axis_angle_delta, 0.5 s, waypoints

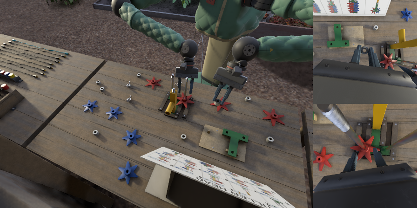R 693 215 60, 44 34 -83, 61 -79 0, 47. L 717 401 165, 56 6 -83, 11 -99 0, 22. Camera 1177 545 698, -40 -47 -79, -71 70 -6

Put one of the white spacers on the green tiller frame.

right position: 1.7 -17.4 0.4; rotation: 0.21 -0.05 -0.98 0.5
left position: 1.3 -17.5 5.3; gripper: 0.0
